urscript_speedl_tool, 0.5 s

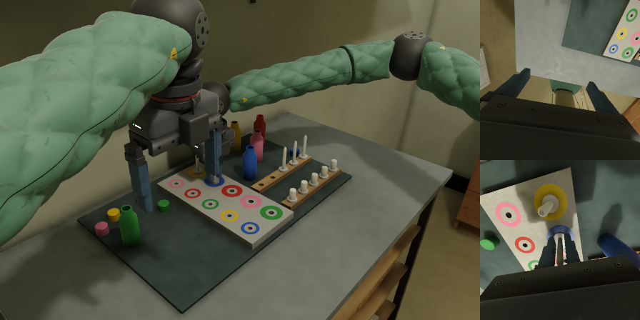R -61 564 864, 0 100 0, 68 0 73, 18. L -78 308 452, 0 100 0, 67 0 74, 110. Base. Camera 610, 1 51 86, 100 -1 0

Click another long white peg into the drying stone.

speedl(in_tool([0.000, 0.000, -0.030, 0.00, 0.00, 0.00]), a=5) # right
rq_move(186) # right
speedl(in_tool([0.000, 0.000, 0.000, 0.00, 0.00, 0.00]), a=5) # left
rq_move(0) # left
set_base([0.000, 0.000, 0.000])
